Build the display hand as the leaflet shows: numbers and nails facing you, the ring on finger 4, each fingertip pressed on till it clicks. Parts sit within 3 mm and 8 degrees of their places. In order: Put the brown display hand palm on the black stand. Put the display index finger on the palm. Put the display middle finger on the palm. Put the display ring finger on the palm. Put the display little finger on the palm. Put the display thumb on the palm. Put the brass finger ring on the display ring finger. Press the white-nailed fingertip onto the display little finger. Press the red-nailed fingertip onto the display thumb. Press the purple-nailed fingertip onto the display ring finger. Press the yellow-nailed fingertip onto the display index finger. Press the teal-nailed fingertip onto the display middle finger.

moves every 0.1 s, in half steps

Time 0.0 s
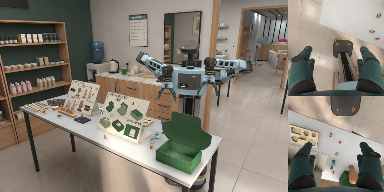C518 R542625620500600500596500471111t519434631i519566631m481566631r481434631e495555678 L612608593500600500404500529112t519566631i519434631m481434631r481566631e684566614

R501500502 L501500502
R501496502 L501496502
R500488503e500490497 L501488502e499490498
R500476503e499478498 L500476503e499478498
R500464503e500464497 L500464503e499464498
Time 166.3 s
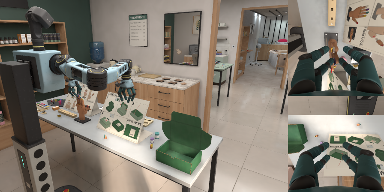C518 R470603549500600500419500559031t519476631i519524631m481524631r481476631e442554478 L355623647509599514554484582032t519524631i519476631m481488633r481514634e275565654

hold
hold
L497508499
L497512499
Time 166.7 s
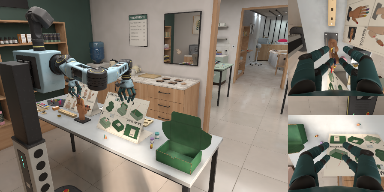C518 R470603549500600500419500559031t519476631i519524631m481524631r481476631e442554478 L355624647509599514554484582032t519524631i519476631m481489633r481515634e275565654

L497516499
L497518499
L497520499
L497520499m500509497
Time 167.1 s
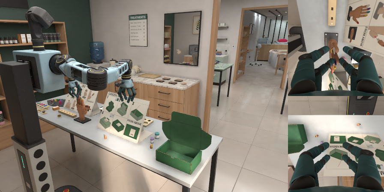C518 R470603549500600500419500559031t519476631i519524631m481524631r481476631e442554478 L355625647509599514554483582032t519524631i519476631m481489632r481515634e275566654

hold
hold
hold
hold
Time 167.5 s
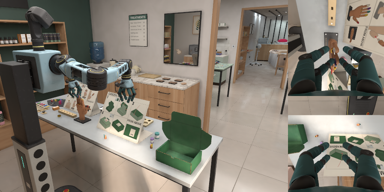C518 R470603549500600500419500559031t519476631i519524631m481524631r481476631e442554478 L355625647510599514554483582032t519524631i519476631m481489632r481516634e275566654

R509516495500502500500 L497508499m500505499r500493498
R522538487500504500500e497494495 L496504500m500501500r500499500
R538568474500506500500e496490493 L497502499t500502500i500498500m500498500r500502500
R552590466500508500500e501482497 L497498499t500505500i500495500m500496499r500504499
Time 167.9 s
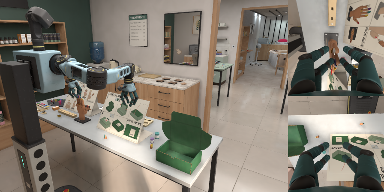C518 R475611546499600500420499561031t519476631i519524631m481524631r481476631e442553477 L355626647509599514554484582034t519525631i519475631m481487633r481518634e275566654

R561606458499510498500e508480505 L499494498t500503500i500497500m500496499
R568616454501512497500e519472516 L497488499t500498500i500501500
R570620453501512497500e528474530 L497472499m500489500r500509499
R571620452501512497500 L491454501r500506499
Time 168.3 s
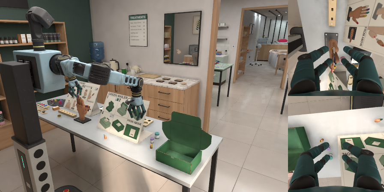C518 R487631539498600500425499566031t519476631i519524631m481524631r481476631e445549480 L355623647509599514554484582034t519525631i519474631m481480632r481524633e275566654

R571620452501512497500 L470444511498500501500i500502500m500493500r500503499
R571620452500512496500 L441444526497500502500m500498499r500500499
R566616455500512496500e541518578 L402450543493500504500r500499499
R561606461500510496500e534536580 L375454557491500505500
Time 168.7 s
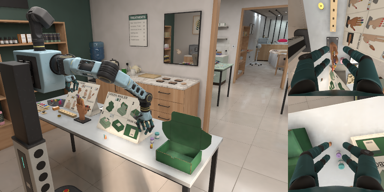C518 R499653531498600499430499571031t519476631i519524631m481524631r481476631e452548492 L344613652507599512554486583032t519524631i519476631m481476631r481525632e266559652

R543594471501508497500e526546573 L357456566490500506500
R526580482e518546564 L353456566491500508500
R513560490e509534546 L353458566491500508500
R504544495 L355458565491500508500
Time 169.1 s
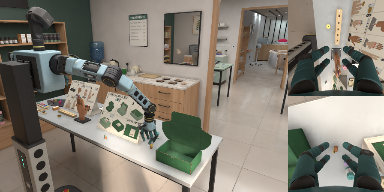C518 R504666528499600500432499573031t519476631i519524631m481524631r481476631e456556503 L319606663504600506555493583032t519524631i519476631m481476631r481524631e246546639

R501528497 L361460561490500506500
R499516498501500497500 L373462556490498506500
R500508500 L400472544
L430480531496500505500
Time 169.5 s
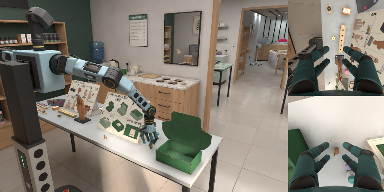C518 R504669528500600500432500573031t519476631i519524631m481524631r481476631e456558506 L299600672501600501555499584032t519524631i519476631m481476631r481524631e237538628

R500502500 L461490517
R500502500
L494498501
hold
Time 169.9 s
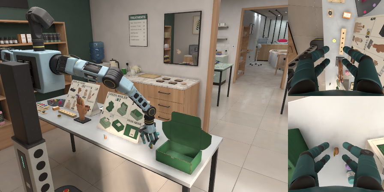C518 R504669528500600500432500573031t519476631i519524631m481524631r481476631e456559506 L296599674500600500555500583032t519524631i519476631m481476631r481524631e236537626

hold
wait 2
R499510498500494500500
R500522496500490500500
R500528496500490500500
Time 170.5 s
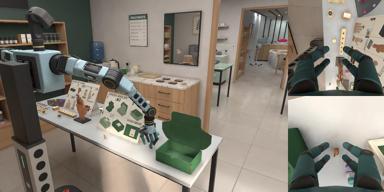C518 R504671528500600500430500571031t519476631i519524631m481524631r481476631e456560507 L296599674500600500555500583032t519524631i519476631m481476631r481524631e236537626

R498526497499494498500
R499516498
hold
hold
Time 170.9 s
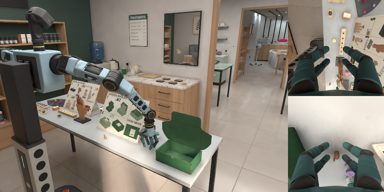C518 R504674528500600500428500569031t519476631i519524631m481524631r481476631e456563509 L296599674500600500555500583032t519524631i519476631m481476631r481524631e236537626

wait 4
R500498500
hold
hold
R499500498
hold
hold
Rm500491501r500509501
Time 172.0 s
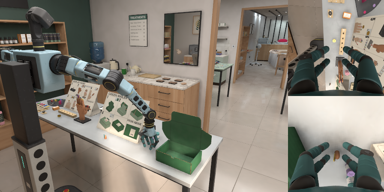C518 R505675528500600500428501569031t519476631i519524631m481524631r481476631e456563509 L296599674500600500555500583032t519524631i519476631m481476631r481524631e236537626

hold
Rm500490501r500510501
Rm500490499r500510499
Rm500492499r500508499
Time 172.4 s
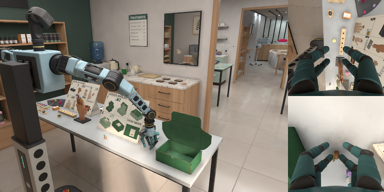C518 R505675528500600500428501569031t519476631i519524631m481515633r481486633e456563509 L296599674500600500555500583032t519524631i519476631m481476631r481524631e236537626

Rm500487497r500513497
Rm500486496r500514496
hold
hold
R500490500
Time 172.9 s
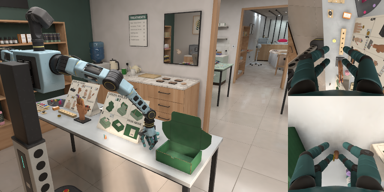C518 R505674528501600500428501569031t519476631i519524631m481514633r481486633e456563509 L296599674500600500555500583032t519524631i519476631m481476631r481524631e236537626

R499476498
R499456498
R496438500500496500500
R479422512500476500500
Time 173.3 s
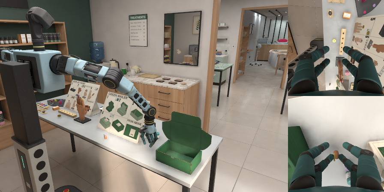C518 R505668528501600500428501569031t519476631i519524631m481514633r481487633e456558505 L296599674500600500555500583032t519524631i519476631m481476631r481524631e236537626

R461410528503450501500
R439408549502418499500
R422410564502394499500
R412412575502380499500
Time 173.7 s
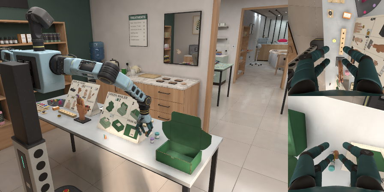C518 R496653535501600501406501534031t519476631i519524631m481514633r481487633e453550492 L296599674500600500555500583032t519524631i519476631m481476631r481524631e236537626

R408414577502374499500
R408414577500372500500
R407416575499372498500
R407416575501372497500
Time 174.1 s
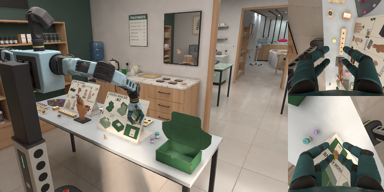C518 R480638548502600502408503461031t519476631i519524631m481513633r481488633e449548486 L296599674500600500555500583032t519524631i519476631m481476631r481524631e236537626

R406416576501372497500
R406414576501372497500
R406416576501372497500
R404420577500372496500
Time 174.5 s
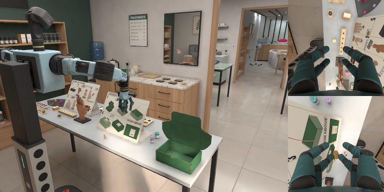C518 R464623561503600504460505408031t519476631i519524631m481513633r481488633e450547487 L296599674500600500555500583032t519524631i519476631m481476631r481524631e236537626

R404426577500372496500
R401438579500372496500
R398450583500372496500e537486585
R393468586499372494500e537484604 Le501504502
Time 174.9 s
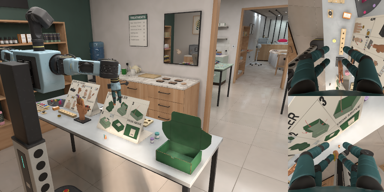C518 R448612575503600506535504406031t519476631i519524631m481513633r481488633e455545497 L296599674500600500555500583032t519524631i519476631m481476631r481524631e236537626

R390480588500372493500e532482619
R386492590499374491500
R385496591499374491500
R385498591499374491500
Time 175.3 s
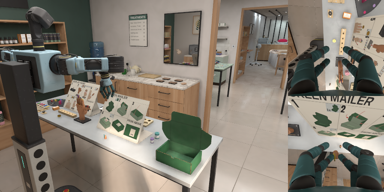C518 R429610591504600507590499456031t519476631i519524631m481513633r481488633e460543519 L296599674500600500555500583032t519524631i519476631m481476631r481524631e236538626

R385500591500372493500
R385500591499372491500e474492647
R386500590501374490500e459490644
R393500586501382490500
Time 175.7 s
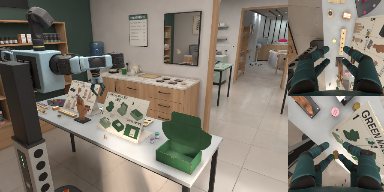C518 R409610607504600508595493530031t519476631i519524631m481513633r481488633e456541545 L296599674500600500555500583032t519524631i519476631m481476631r481524631e236538626

R403500575502396492500
R427500556501420495500
R448498538502444496500
R470498520502466499500
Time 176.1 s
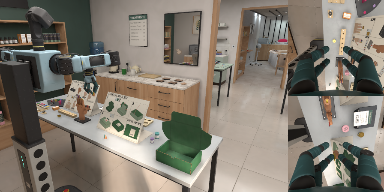C518 R396610619504599510567489574031t519476631i519524631m481513633r481488633e448541561 L295599674500600500555500583032t519524631i519476631m481476631r481524631e236538626

R485500509502482499500
R494500501501492502500
hold
hold
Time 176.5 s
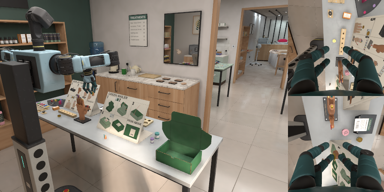C518 R394610620503599511560489579031t519476631i519524631m481513633r481488633e447541563 L296599674500600500555500583032t519524631i519476631m481476631r481524631e236538626

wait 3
R501500495
hold
R501500495
hold
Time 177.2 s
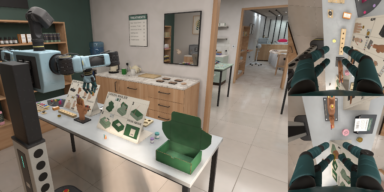C518 R394610620503599511560489579031t519476631i519524631m481513633r481488633e447541562 L296599674500600500555500583032t519524631i519476631m481476631r481524631e236538626

hold
B500503500
B500513500
B500526500
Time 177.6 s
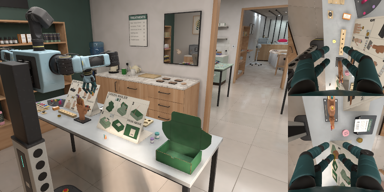C518 R392610621502599512560489579031t519476631i519524631m481513633r481488633e446541564 L294599675499600501555500583032t519524631i519476631m481476631r481524631e234538627

B500538500
B500546500
B500549499
B500548499
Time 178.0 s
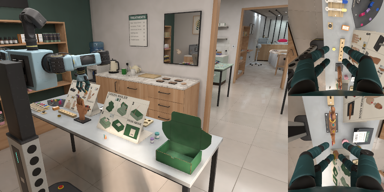C518 R375610633503599511560489579031t519476631i519524631m481513633r481488633e431541574 L277600688500600500555500583032t519524631i519476631m481476631r481524631e220538638

B500542500
B500532500
B500518500
hold
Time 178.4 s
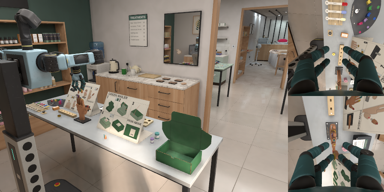C518 R366610640503599511560489579031t519476631i519524631m481513633r481488633e420541581 L267600695500600500555500583032t519524631i519476631m481476631r481524631e209538646

hold
hold
hold
hold
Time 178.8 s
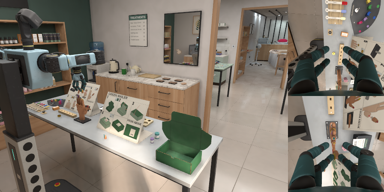C518 R367610639503599511560489579031t519476631i519524631m481513633r481488633e420541582 L269599694500600500555500583032t519524631i519476631m481476631r481524631e209538646

hold
hold
hold
hold
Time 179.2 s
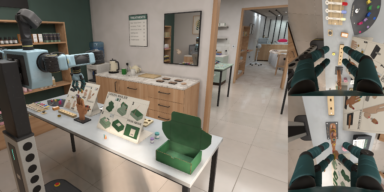C518 R366610640503599511560489579031t519476631i519524631m481513633r481488633e420541582 L268599694500600500555500583032t519524631i519476631m481476631r481524631e209538646

hold
hold
hold
R493508500503492498500
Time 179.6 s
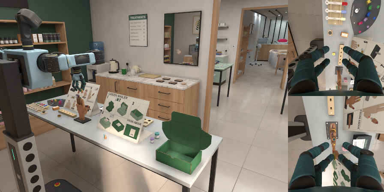C518 R366610640503599511560489579031t519476631i519524631m481513633r481488633e420541582 L268599694500600500555500583032t519524631i519476631m481476631r481524631e209538646

R488516503507486496500
R489526502507488496500
R493528500
R498524497
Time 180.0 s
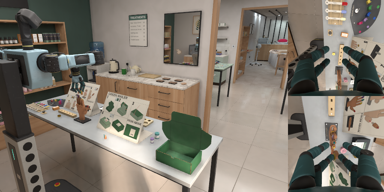C518 R365614640504599514555486582031t519476631i519524631m481513633r481488633e419543583 L268599694500600500555500583032t519524631i519476631m481476631r481524631e209538646

R501518497
R501510497
R501506497
hold
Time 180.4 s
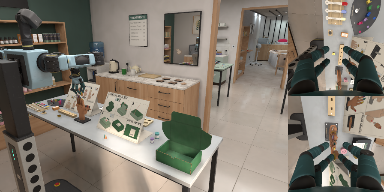C518 R365616640504599515555486582031t519476631i519524631m481513633r481488633e419544584 L268599694500600500555500583032t519524631i519476631m481476631r481524631e209538646

hold
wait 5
R500510496
R501522495502498499500
R500530493
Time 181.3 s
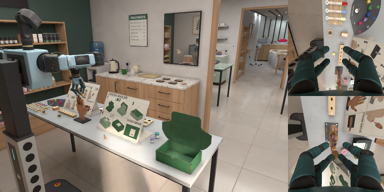C518 R365618640504599515555485582031t519476631i519524631m481513633r481488633e419545584 L268599694500600500555500583032t519524631i519476631m481476631r481524631e209538646

R501530495
R501524495503500501500
R500518496
R501514495
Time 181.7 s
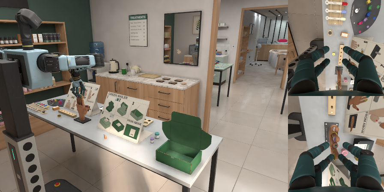C518 R365623640504599516555484582031t519476631i519524631m481513633r481488633e419547584 L268599694500600500555500583032t519524631i519476631m481476631r481524631e209538646

R501510497
R501508497
R501508497
hold
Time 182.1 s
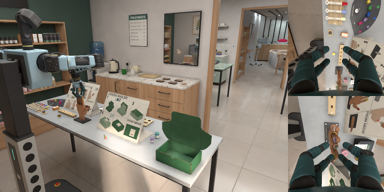C518 R365624640504599516554484582031t519476631i519524631m481513633r481488633e419548584 L268599694500600500555500583032t519524631i519476631m481476631r481524631e209538646

hold
hold
R501508497
R501512497
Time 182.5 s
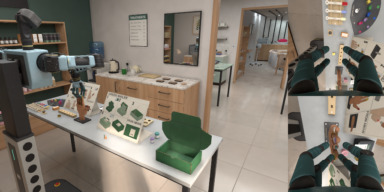C518 R365624640505599516554484582031t519476631i519524631m481513633r481488633e419548584 L268599694500600500555500583032t519524631i519476631m481476631r481524631e209538646

R501516497
R501516497
R501518497
R501518497
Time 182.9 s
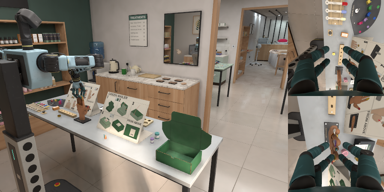C518 R365625640505599516554484582031t519476631i519524631m481514633r481488633e418549584 L268599694500600500555500583032t519524631i519476631m481476631r481524631e209538646

hold
R502510496r500511496
hold
hold
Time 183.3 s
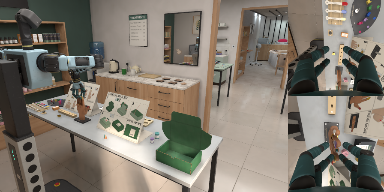C518 R365626640505599516554484582031t519476631i519524631m481515633r481488633e418549584 L268599694500600500555500583032t519524631i519476631m481476631r481524631e209538646

hold
R502508496502500503500
R502508496503500505500
R504508495504500507500
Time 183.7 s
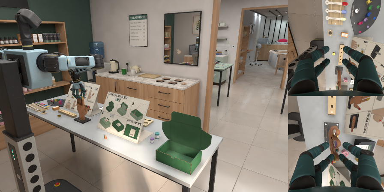C518 R365626640504598517554483582031t519476631i519524631m481515633r481488633e419549584 L268599694500600500555500583032t519524631i519476631m481476631r481524631e209538646

R504508495504500507500
R504508495504500507500
R504506495504500507500
R504506495504500507500
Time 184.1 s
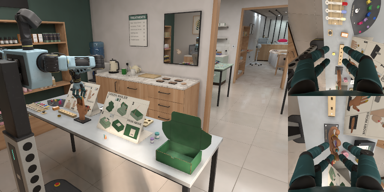C518 R365626640501598520555483582031t519476631i519524631m481515633r481488633e420549581 L268599694500600500555500583032t519524631i519476631m481476631r481524631e209538646

R504506495504500507500
R504506495502500508500
R503506493502500508500
R503506493504500507500
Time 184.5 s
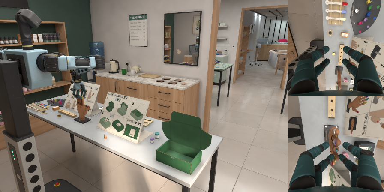C518 R365626640498598521555484582031t519476631i519524631m481515633r481488633e422550579 L268599694500600500555500583032t519524631i519476631m481476631r481524631e209538646

R503506493504500507500
R504508495504502507500
hold
R502512496
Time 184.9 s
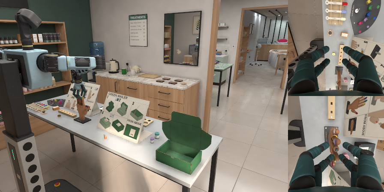C518 R366626639495597524556483581031t519476631i519524631m481515633r481488633e423550577 L268599694500600500555500583032t519524631i519476631m481476631r481524631e209538646

R502512496500500504500
hold
R502512496
hold
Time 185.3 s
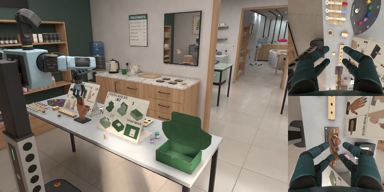C518 R365626639494597524556483581031t519476631i519524631m481515633r481488633e423551576 L268599694500600500555500583032t519524631i519476631m481476631r481524631e209538646

hold
R501508497m500493498r500506498
R499506498m500499500r500499500
R497502499t500498500i500502500m500502500r500497500
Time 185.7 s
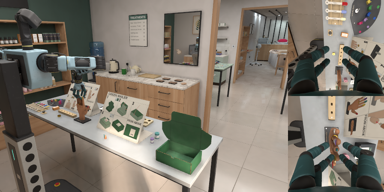C518 R365626639494597524556484581031t519476631i519524631m481516634r481488633e423551577 L268599694500600500555500583032t519524631i519476631m481476631r481524631e209538646

R498498501t500495500i500505500m500503500r500496500
Rt500497500i500503500m500504499r500496499
R499492498t500502500i500499500r500497500
R498492497i500497500m500508499r500491499
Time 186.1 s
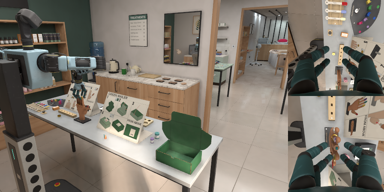C518 R365626640493597524557484581037t519473631i519527631m481519633r481483632e423551577 L268599694500600500555500583032t519524631i519476631m481476631r481524631e209538646

R499488498m500507499r500491499
R499474498m500504499r500494499
R499460498m500501499
R500456496m500499499
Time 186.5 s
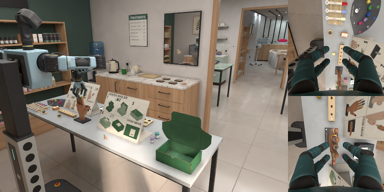C518 R365622640493597524557484581032t519476631i519524631m481525632r481476631e423549577 L268599694500600500555500583032t519524631i519476631m481476631r481524631e209538646

R500462496
R501474497
R501486497
R501492497
